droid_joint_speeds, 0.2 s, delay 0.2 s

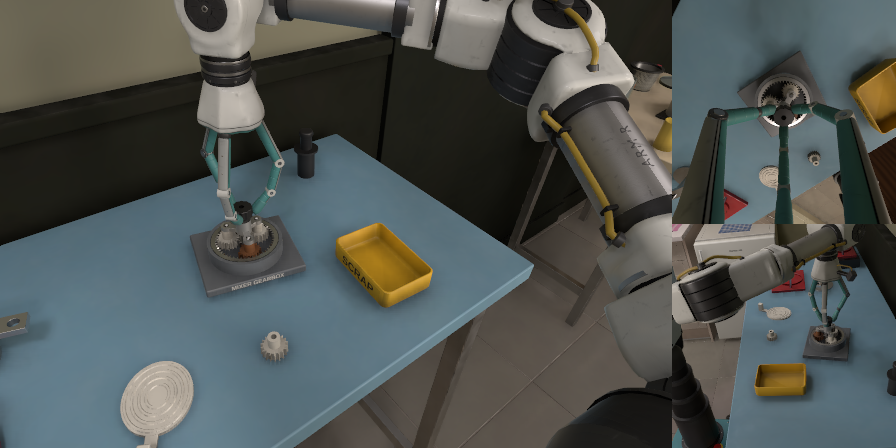R joints 116 21 -104 72 -68 92 25, 591 -26 97, 0 0 -100, -92 -40 0, 25, tips 0 -19 199, 16 9 199, -17 9 199. Torso joints 330. Camera 56 133 521, 66 -40 -63, -49 -87 4

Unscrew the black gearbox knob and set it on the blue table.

[-0.11, 0.00, 0.19, -0.02, -0.14, 0.12, -1.97, 0.94, 0.000, 0.000, 0.000, 0.000, 0.000, 0.000, 0.000, 0.000, 0.000, 0.000]
